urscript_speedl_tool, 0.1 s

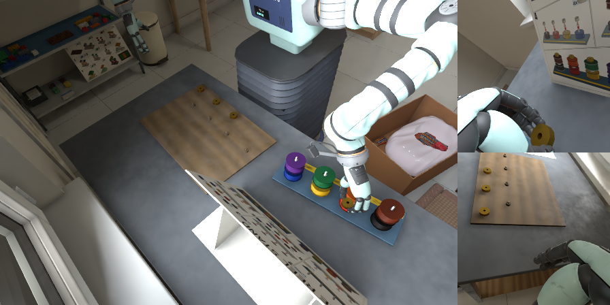R -363 599 1019, 30 89 33, 2 34 -94, 81, tips 13 -10 103, 18 89 104, 3 90 105. L 243 639 318, -1 100 0, -39 0 92, 19, tips 13 -23 104, 20 -56 105, 5 -54 105. Base. Camera 1500, -6 80 60, 100 7 0

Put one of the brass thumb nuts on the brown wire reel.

speedl(in_tool([0.000, 0.000, 0.000, 0.00, 0.00, 0.00]), a=5) # right
rq_move(0) # right
set_thumb([0.000, 0.000, 0.000]) # right
set_index([0.000, 0.000, 0.000]) # right
set_middle([0.000, 0.000, 0.000]) # right
speedl(in_tool([-0.214, -0.092, -0.048, 0.00, 0.00, 0.00]), a=5) # left
rq_move(241) # left
set_thumb([0.000, 0.000, 0.000]) # left
set_index([0.000, 0.000, 0.000]) # left
set_middle([0.000, 0.000, 0.000]) # left
set_base([0.000, 0.000, 0.00])
